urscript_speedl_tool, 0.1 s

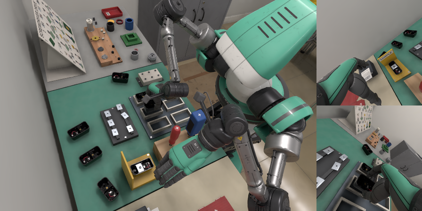R 59 721 547, -1 100 0, -44 -1 90, 35, tips 15 21 124, 23 71 126, 6 71 125, -10 43 56, -22 42 51. L 116 581 225, 0 100 -1, 89 0 45, 96, tips 15 12 123, 21 -106 124, 4 -106 125, -13 -107 122, -28 -104 102. Base. Camera 1584, 9 80 59, 99 -11 0

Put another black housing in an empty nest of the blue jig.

speedl(in_tool([0.005, 0.000, 0.049, -0.01, -0.01, -0.09]), a=5) # right
rq_move(201) # right
set_thumb([0.000, 0.000, 0.000]) # right
set_index([0.000, 0.000, 0.000]) # right
set_middle([0.000, 0.000, 0.000]) # right
set_ring([0.000, 0.000, 0.000]) # right
set_little([0.000, 0.000, 0.000]) # right
speedl(in_tool([0.000, 0.000, 0.000, 0.00, 0.00, 0.00]), a=5) # left
rq_move(0) # left
set_thumb([0.000, 0.000, 0.000]) # left
set_index([0.000, 0.000, 0.000]) # left
set_middle([0.000, 0.000, 0.000]) # left
set_ring([0.000, 0.000, 0.000]) # left
set_little([0.000, 0.000, 0.000]) # left
set_base([0.000, 0.000, 0.00])
